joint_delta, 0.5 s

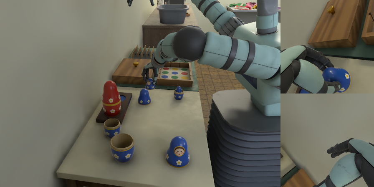R joints 137 78 -79 94 -119 110 -168, 534 -226 404, 0 0 -100, 100 0 0, 81, tips 13 -10 103, 18 89 104, 3 90 105. L joints 119 27 -96 97 82 -53 80, 494 -138 73, 1 0 -100, -71 71 -1, 26, tips 13 -20 104, 20 -58 105, 5 -58 105. Torso joints 151. Base. Camera 531 755 508, 1 -87 -49, -100 -1 -1

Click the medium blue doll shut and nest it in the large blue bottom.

R498500500500500498501500 L591559514740495404731485t501486496i499507498m500508497 B500500500
